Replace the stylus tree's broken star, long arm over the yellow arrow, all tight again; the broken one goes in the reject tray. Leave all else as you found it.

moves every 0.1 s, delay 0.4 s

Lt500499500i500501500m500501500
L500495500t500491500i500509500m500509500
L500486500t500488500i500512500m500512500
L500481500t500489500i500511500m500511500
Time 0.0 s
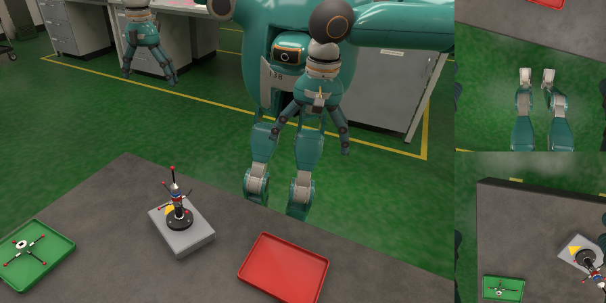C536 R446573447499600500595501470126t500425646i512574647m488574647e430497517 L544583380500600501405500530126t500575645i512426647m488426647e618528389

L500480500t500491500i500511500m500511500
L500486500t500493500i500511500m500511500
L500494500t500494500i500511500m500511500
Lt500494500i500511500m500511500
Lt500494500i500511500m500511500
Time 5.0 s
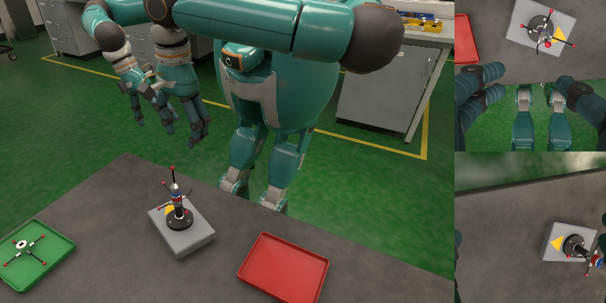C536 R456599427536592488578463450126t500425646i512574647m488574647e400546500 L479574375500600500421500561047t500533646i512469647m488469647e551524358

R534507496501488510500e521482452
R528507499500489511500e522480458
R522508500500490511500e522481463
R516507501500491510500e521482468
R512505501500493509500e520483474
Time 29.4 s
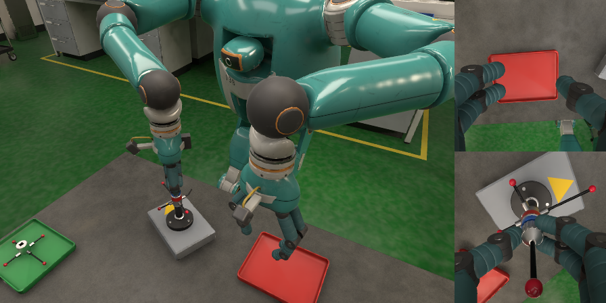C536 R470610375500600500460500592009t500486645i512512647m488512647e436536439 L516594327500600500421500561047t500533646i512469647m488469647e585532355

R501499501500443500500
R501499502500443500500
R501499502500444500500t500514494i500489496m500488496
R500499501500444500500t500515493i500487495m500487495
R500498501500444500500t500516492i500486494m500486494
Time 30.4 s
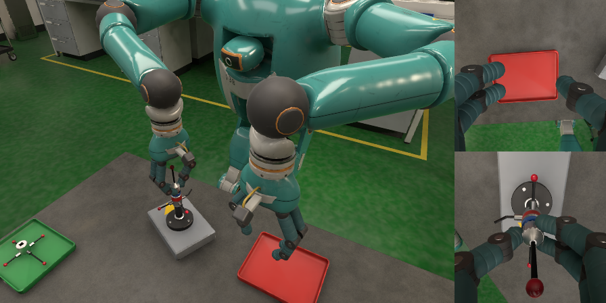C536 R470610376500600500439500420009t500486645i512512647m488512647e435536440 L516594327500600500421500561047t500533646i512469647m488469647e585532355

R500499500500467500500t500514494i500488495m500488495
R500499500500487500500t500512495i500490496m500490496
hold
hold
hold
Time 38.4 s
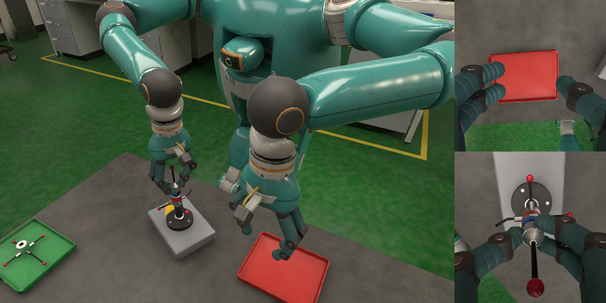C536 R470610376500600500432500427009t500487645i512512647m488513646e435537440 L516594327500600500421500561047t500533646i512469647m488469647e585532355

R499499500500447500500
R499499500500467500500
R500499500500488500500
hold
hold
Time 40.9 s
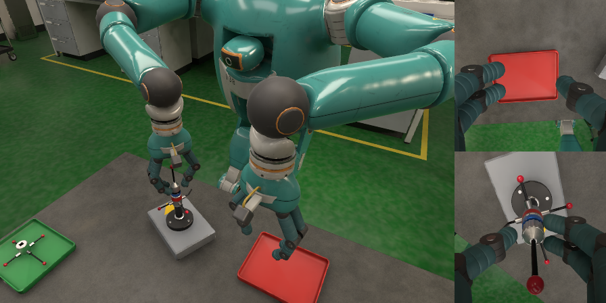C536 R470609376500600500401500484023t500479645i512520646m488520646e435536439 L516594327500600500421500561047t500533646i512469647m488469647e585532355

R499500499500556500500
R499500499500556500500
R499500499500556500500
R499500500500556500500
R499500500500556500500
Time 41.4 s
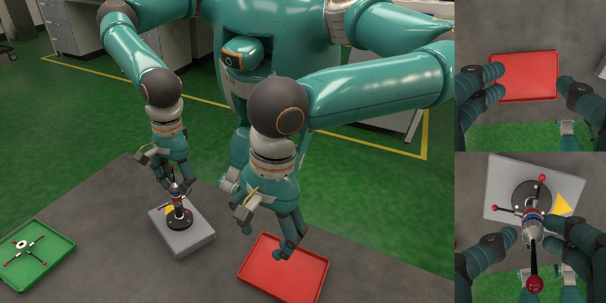C536 R470609375500600500436500577023t500479645i512520646m488519646e436536439 L516594327500600500421500561047t500533646i512469647m488469647e585532355

R499500500500557500500
R499500500500557500500e499495500
R499500501500556500500
R499499501500556500500
R499499501500556500500
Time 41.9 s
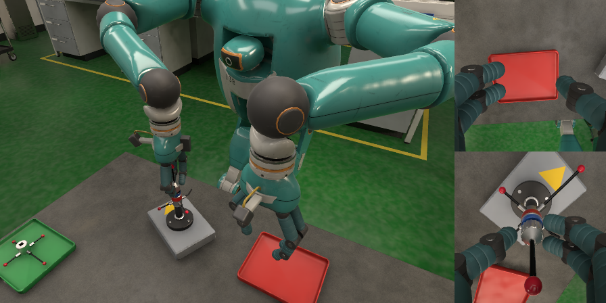C536 R470609375500600500534500594023t500479645i512520646m488519646e436535439 L516594327500600500421500561047t500533646i512469647m488469647e585532355

R500500501500556500500
R500500501500556499500
R500500501500556499500
R500500501500557500500
R501500501500553500500
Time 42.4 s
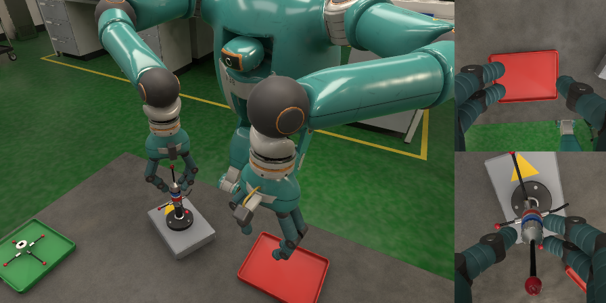C536 R469609376500600500598500519023t500479645i512520646m488519646e435534439 L516594327500600500421500561047t500533646i512469647m488469647e585532355

R501500501500533500500
hold
R500500500500502500500
hold
hold
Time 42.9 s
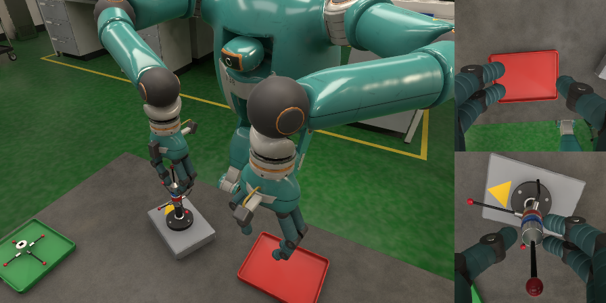C536 R470609376500600500575500434023t500479645i512520646m488519646e435533440 L516594327500600500421500561047t500533646i512469647m488469647e585532355

hold
hold
hold
R500501500
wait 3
R500500500500499500500t500504500i500496500m500496500
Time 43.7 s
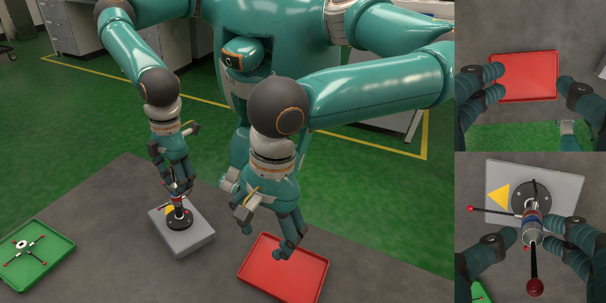C536 R470609376500600500574500433023t500479645i512520646m488519646e435533440 L516594327500600500421500561047t500533646i512469647m488469647e585532355

R500500500500494500500
R500500499500476500500t500505500i500496500m500496500
R499500499500458500500t500504500i500495500m500496500
R499500499500448500500t500504500m500496500
R500499499500445500500t500499500i500495500m500501500
R501499499500443500500t500503499i500498499m500498499
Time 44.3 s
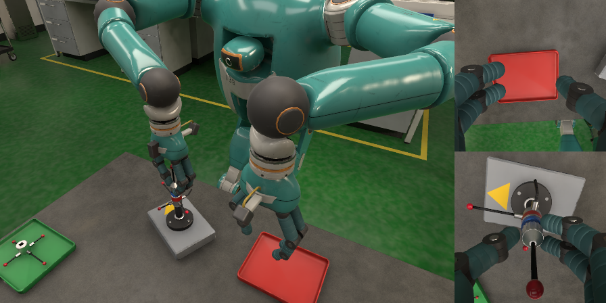C536 R469609376500600500584500445016t500483645i512516646m488516646e435533440 L516594327500600500421500561047t500533646i512469647m488469647e585532355

R500500499500443500500t500510496i500494497m500493497
R500500499500444501500t500516493i500491496m500489496
R501499499500444501500t500517492i500488495m500487495
R501499499500443500500t500511495i500493497m500492497
R502499500500443500500t500511495i500492497m500492497
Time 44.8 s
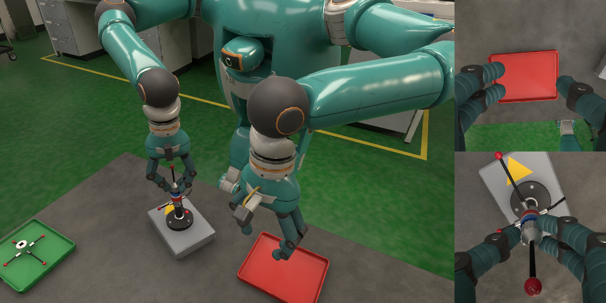C536 R469609375501600500591499541013t500484645i512514646m488514646e435535440 L516594327500600500421500561047t500533646i512469647m488469647e585532355

R502498500499444500500t500513495i500491497m500491497
R502498500499444500500t500512495i500492497m500492497
R502498500500444500500t500513494i500491496m500491496
R502498501500443500500t500515493i500489495m500490496
R502498501500443500500m500489496
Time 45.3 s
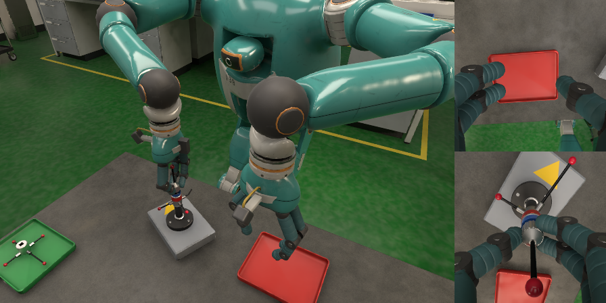C536 R470609375500600500511500599010t500486645i512513646m488513646e435535439 L516594327500600500421500561047t500533646i512469647m488469647e585532355

R501498501500444500500
R501498501500444500500t500515493
R501498502500444500500
R501498502500444500500
R500499501500444500500
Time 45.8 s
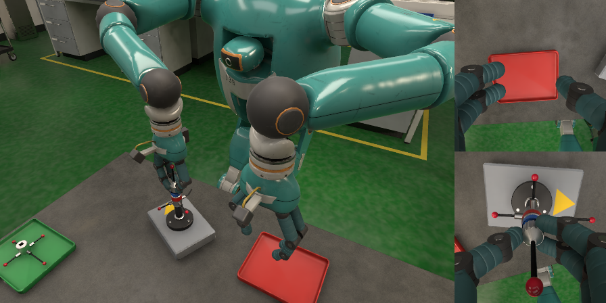C536 R470609375500600500419500559010t500486645i512513646m488513646e435536439 L516594327500600500421500561047t500533646i512469647m488469647e585532355

R499500501500444500500
R499500501500444500500
R499500501500443500500
R499500501500443500500
R499500501500444500500
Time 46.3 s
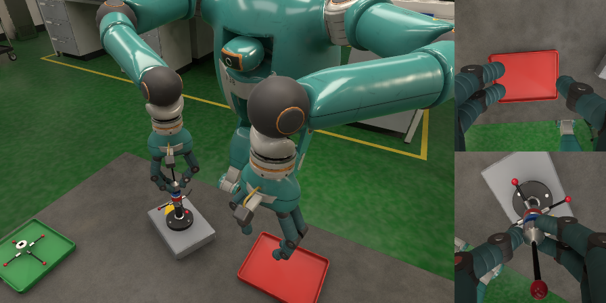C536 R471608376500600500408500461009t500487645i512513646m488513646e435536440 L516594327500600500421500561047t500533646i512469647m488469647e585532355

R499500500500444500500
R499500500500444500500
R499499500500448500500
R499499500500467500500
R500500500500487500500
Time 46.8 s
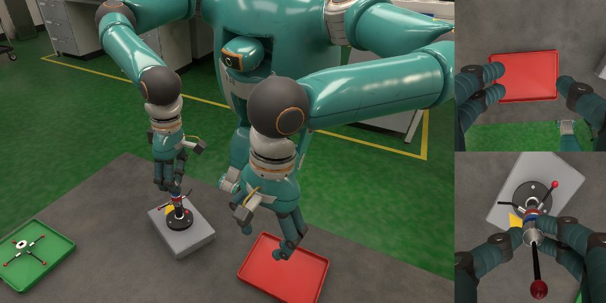C536 R470608376500600500488500401009t500487645i512513646m488513646e434536440 L516594327500600500421500561047t500533646i512469647m488469647e585532355

R500500500t500512495i500491497m500491497
Rt500510496i500493497m500493497
R500499500
R500492500500502500500m500492497e499492500
R498485501500505500500e497488502
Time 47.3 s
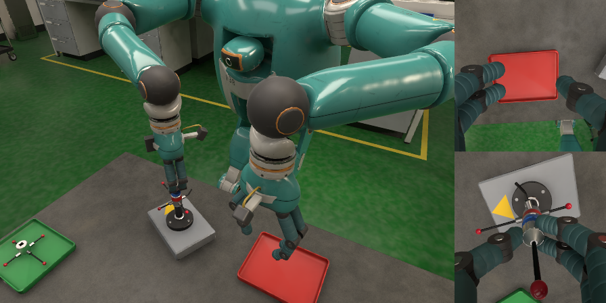C536 R470608376500600500537500407010t500486645i512513646m488513646e434537440 L516594327500600500421500561047t500533646i512469647m488469647e585532355

R487480503500508500500
R474479507500510500500 L499500501
R461487511500512500500 L492502507500498500500
R454493513500514500500 L483503514500495500500
R450497514500514499500 L473505522500492500500e482501498
R449497514500514500500 L467506529500490500500
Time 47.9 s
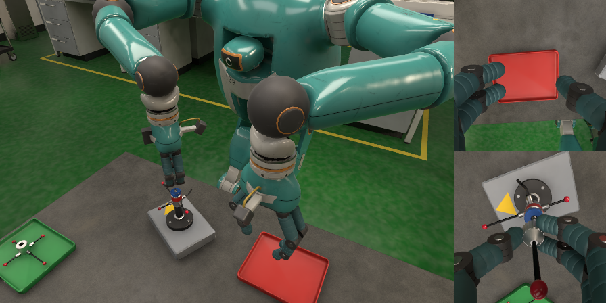C536 R466602377500600500529500404010t500486645i512513646m488513646e430531443 L516594327500600500421500561047t500533646i512469647m488469647e585532355

R450497515500514500500 L463506532500489500500
R450497515500514500500 L463506532500489500500
R450497514500514500500 L462506532500489500500
R452497513501513500500 L462507533500489501500
R462498511501511500500 L463507532500489501500
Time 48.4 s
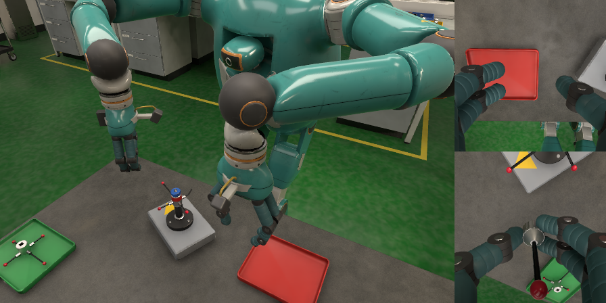C536 R441598385500600500504500400010t500486645i512513646m488513646e417529456 L504597338500600500413500550047t500533646i512469647m488469647e574534355

R473498507500508501500 L463506532500489500500
R486499504 L463506532500489500500
L465506530500489500500
R500500500500500500500 L473505524500491500500
L481504517500494501500
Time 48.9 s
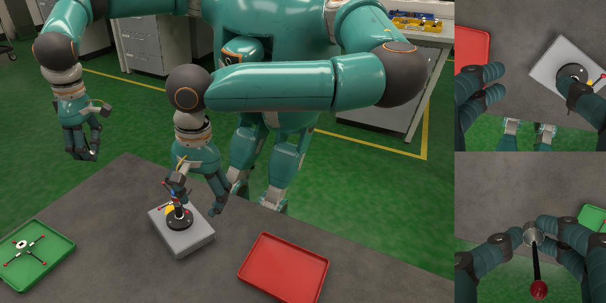C536 R417597392501600500481500402010t500486645i512513646m488513646e410529466 L483600355500600500405500531047t500533646i512469647m488469647e556538357

L490502508500497501500
hold
hold
hold
hold
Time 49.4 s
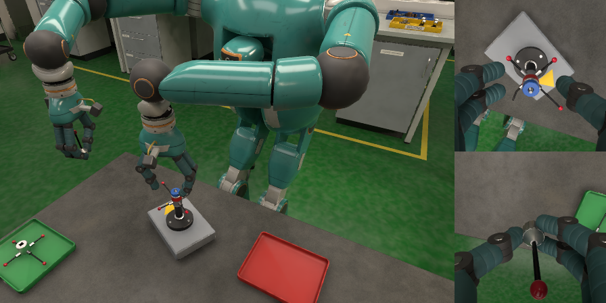C536 R415597393500600500479500402010t500486645i512513646m488513646e410529466 L469603369500600500401500516047t500533646i512469647m488469647e543541361

L502506510t500494500i500505500m500505500
L505514519
L505524519t500494500i500505500m500505500
L503529514t500496499
L501526507t500489497i500508498m500508498
L500519502t500496499i500503499m500503499
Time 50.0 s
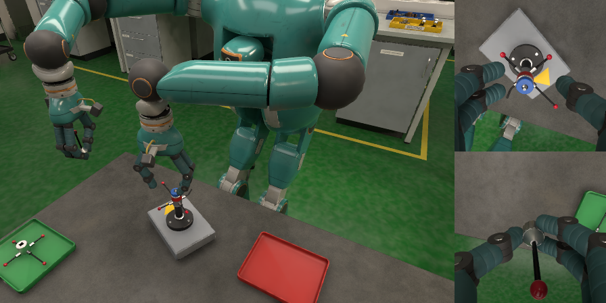C536 R415597393500600500479500402010t500486645i512513646m488513646e410529466 L469605371500600500401500516043t500531646i512470647m488470647e543542361

L500510500t500491497i500507498m500507498
Lt500504501i500498501m500498501
hold
Lt500506502
Lt500498501i500503500m500503500
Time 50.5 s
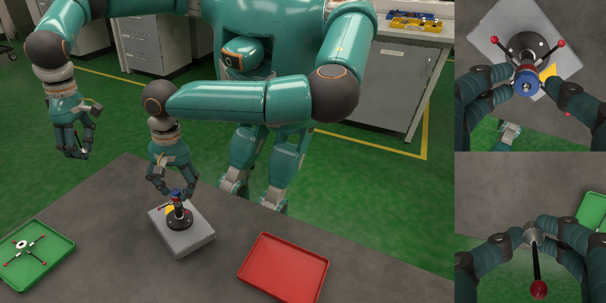C536 R415597393500600500479500402010t500486645i512513646m488513646e410529466 L470617376500600500401500516026t500521644i512478646m488478646e543548362

L500499500
L501498500t500496500i500505500m500505500
Lt500495500i500504500m500504500
Lt500495500i500504500m500504500
Li500504500m500504500
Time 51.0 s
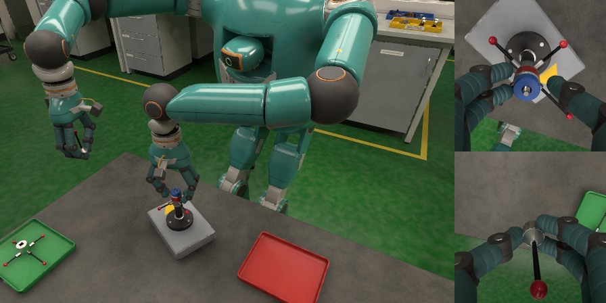C536 R415597393500600500479500402010t500486645i512513646m488513646e410529466 L470617376500600500401500516028t500523645i512478646m488478646e543548362

Lt500501500i500499500m500504500
Lt500501500i500499500m500504500
Lm500504500
Lm500504500
Lt500499500i500501500m500501500
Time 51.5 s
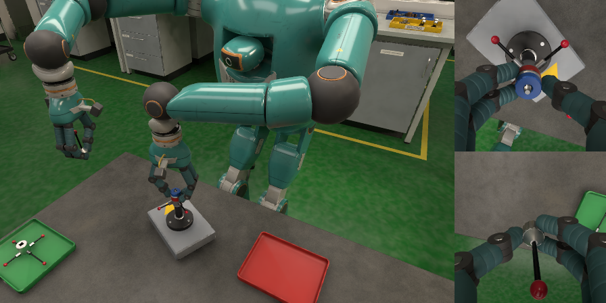C536 R415597393500600500479500402010t500486645i512513646m488513646e410529466 L471616376500600500401500516018t500518646i512482647m488484646e543548362

Lt500495498i500504499m500503499
Lt500493497i500505498m500503498
Lt500494498m500504498
Lt500494498i500505498m500505498
Lt500493498i500506498
Lm500506498
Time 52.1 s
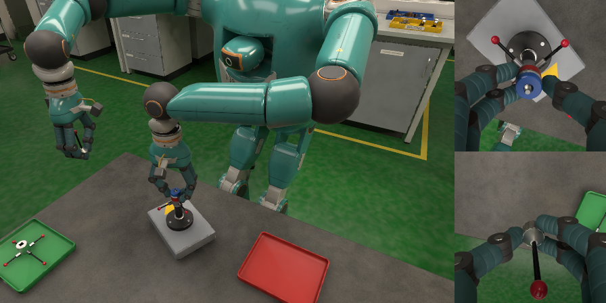C536 R415597393500600500479500402010t500486645i512513646m488513646e410529466 L471616376500600500401500516017t500518645i512482647m488487647e543548362

Lt500493497
Li500507498
L500494500t500493497
L500486500
L500479500
L500475499
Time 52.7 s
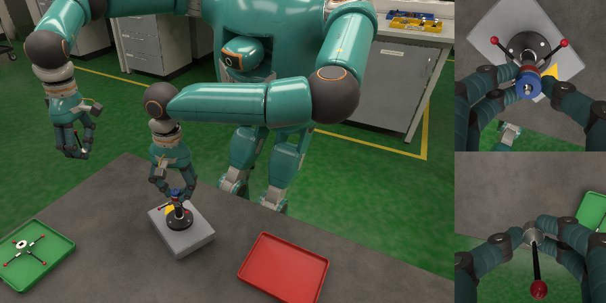C536 R415597393500600500479500402010t500486645i512513646m488513646e410529466 L471616376500600500401500516015t500516645i512482646m488487646e543548362

L506470497t500492498m500506498
L516468493t500491497i500508498m500507498
L529479486t500489496i500509497m500508497
L541496480i500510497m500509497
L548507478t500488496
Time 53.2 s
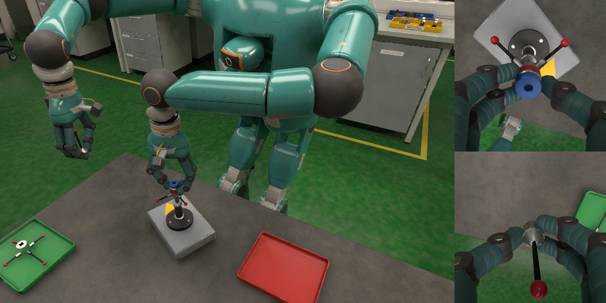C536 R415597393500600500479500402010t500486645i512513646m488513646e410529466 L471607376500600500401500516015t500516645i512482646m488487646e544542360

L548508477e549495493
L548508478
L547508478
L547508477
L548508477
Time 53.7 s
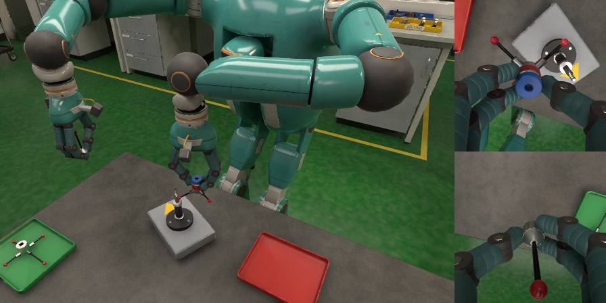C536 R415597393500600500479500402010t500486645i512513646m488513646e410529466 L490602367500600499401500516014t500516645i512483646m488488646e566538355

L547509478
L547511478
L543519479
L537529482
L527537487
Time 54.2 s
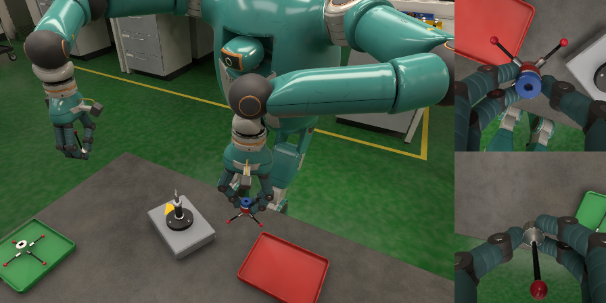C536 R415597393500600500479500402010t500486645i512513646m488513646e410529466 L516606354500600500401500516014t500516645i512482646m488488646e592535357

L516540493
L506534497e499512500
L501524499e494508498
L500513499e497505499
hold
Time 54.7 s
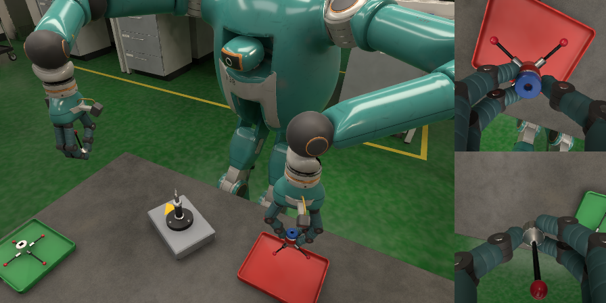C536 R415597393500600500479500402010t500486645i512513646m488513646e410529466 L535620345500600500401500516014t500516645i512482646m488488646e604538360

hold
hold
L499509500
L498518500
Rt500509496m500491496 L499523500
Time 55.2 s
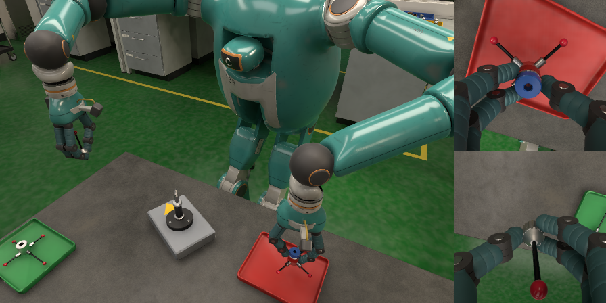C536 R415597393500600500479500402010t500486645i512513646m488513646e410529466 L536629345500600500401500516014t500516645i512482646m488488646e602541360

L499522499
L500518499
L500511501
L500505500
hold
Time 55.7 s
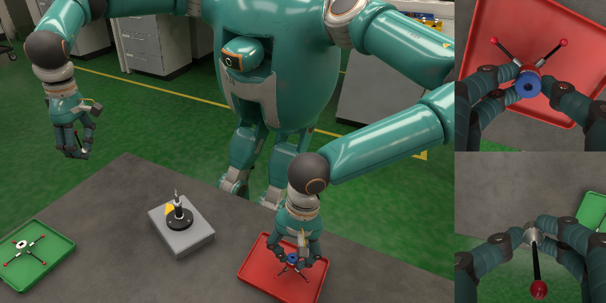C536 R415597393500600500479500402010t500486645i512513646m488513646e410529466 L535637345500600500401500516014t500516645i512482646m488488646e600546360

hold
hold
Lt500492497i500508498m500507498
L500502501500501500500t500497499i500503499m500502499
Lt500501500i500499500m500499500
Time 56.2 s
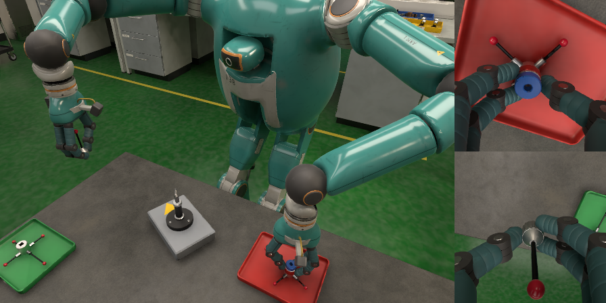C536 R415597393500600500479500402010t500486645i512513646m488513645e410529466 L535641344500600499401500516014t500516645i512482646m488488646e600547360

L500500500500500500500t500502500i500498500m500498500
L500493500t500503500i500497500m500497500
L500484500t500504500i500496500m500496500
L501473499t500512500i500488500m500485500
L504465498t500514500i500488500m500484500
L511460493500502500500t500511500i500492500
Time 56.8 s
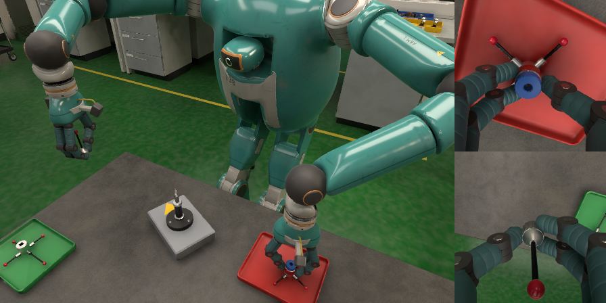C536 R415597393500600500479500402010t500486645i512513646m488513645e410529466 L535640344500600499401500516018t500518645i512480647m488486646e600547360

L520460488501503500500
L527462482501503500500m500497500
L532467479
L534469478500502500500
L534470478500503499500
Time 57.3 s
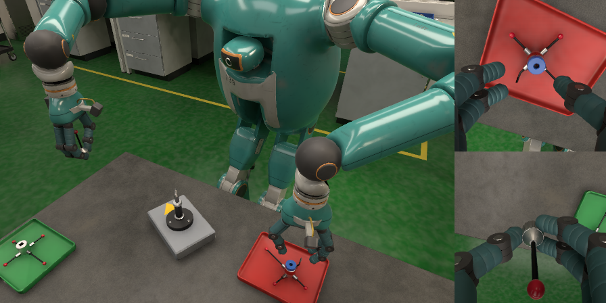C536 R415597393500600500479500402010t500486645i512513646m488513645e410529466 L540621341500600499402500518046t500532645i512469647m488470646e607536362

L533469478500503499500
L531471479500502500500
L525477483500502500500
L518484489
L509492494
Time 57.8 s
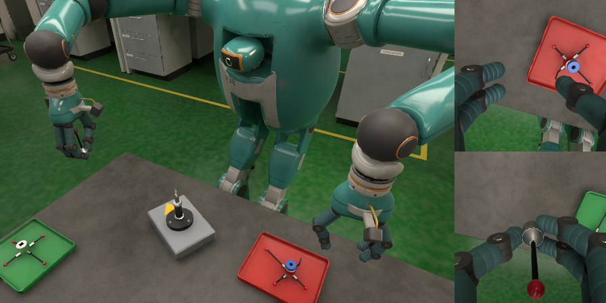C536 R415597393500600500479500402010t500486645i512513646m488513645e410529466 L557604330500600499403500523047t500533645i512469647m488469646e618524368

L503497498
L500500500
hold
hold
B501497492
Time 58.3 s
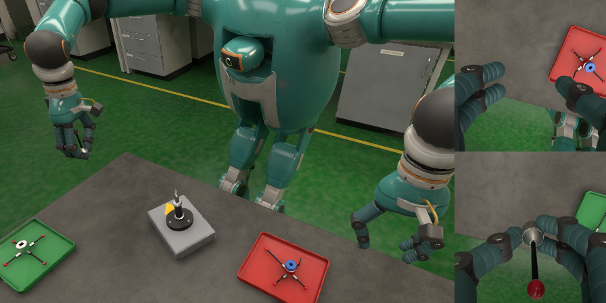C536 R415597393500600500479500402010t500486645i512513646m488513645e410529466 L565596324500600499403500525047t500533645i512469647m488469646e621520371

B503492479
B505486463
B506480450
Rt500510496i500494498m500492497 B508476439
B508473432
B509472428
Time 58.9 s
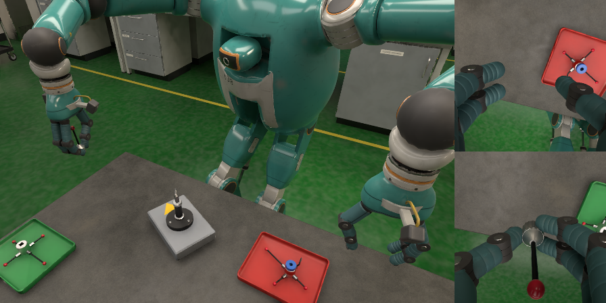C536 R407597401500600500474500404010t500486645i512513646m488513645e406529474 L553597324500600500405500530047t500533645i512469647m488469646e611520368

B509472428
B508474431
B507476439
B506480449
B505485462
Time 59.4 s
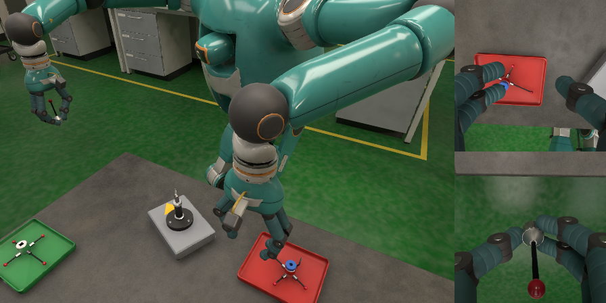C536 R376597442500600500450500413010t500486645i512513646m488513646e394529513 L499596330500600500415500553047t500533645i512469647m488469646e566520358

B503491476
B502496489
B503498490
B507495478
B511489462
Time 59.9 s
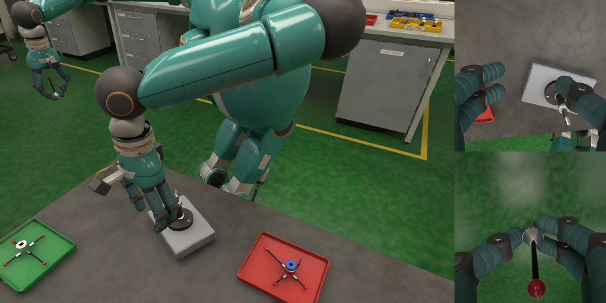C536 R362597474500600499436500423010t500486645i512513646m488513646e392529541 L463596343500600499426500567047t500533645i512469647m488469646e535520359

B516484448
B519481438
B520480431
B521479428
B521479429
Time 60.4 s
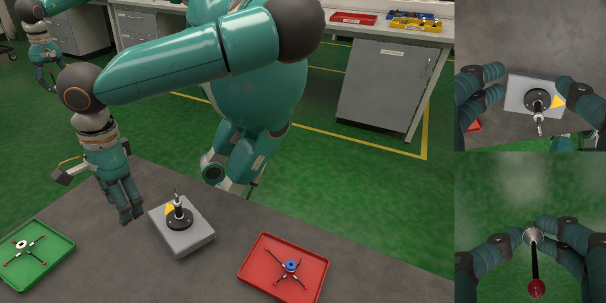C536 R355597491500600500428500430010t500486645i512513646m488513646e391529556 L442597351499600500433500575047t500533645i512469647m488469646e514520359

B520480433
B517483440
B514486451
B510490465
B506495481
